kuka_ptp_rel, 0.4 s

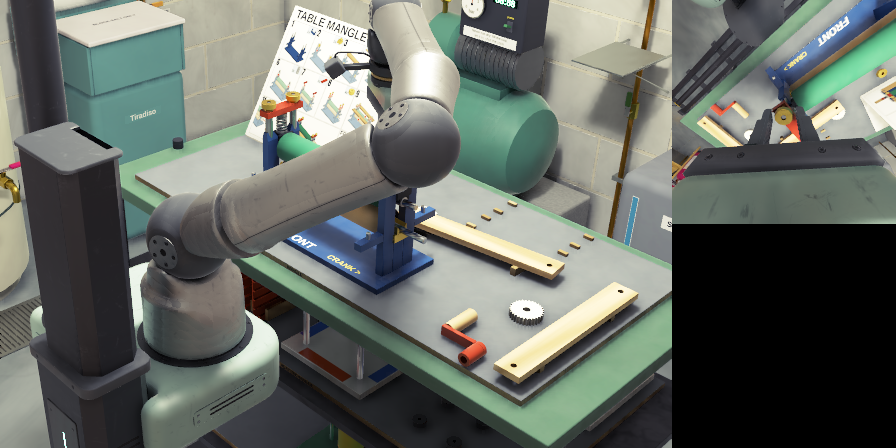R joints 77 59 114 121 -51 92 -97, 391 -39 239, 0 0 -100, 53 85 0, 34. Torso joints 525. Base. Camera -645 -963 904, 62 61 -50, 71 -70 2

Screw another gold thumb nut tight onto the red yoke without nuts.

PTP_REL {A1 0.14, A2 -0.06, A3 0.01, A4 0.10, A5 0.06, A6 -0.08, A7 0.22}
GRIP(0.0)
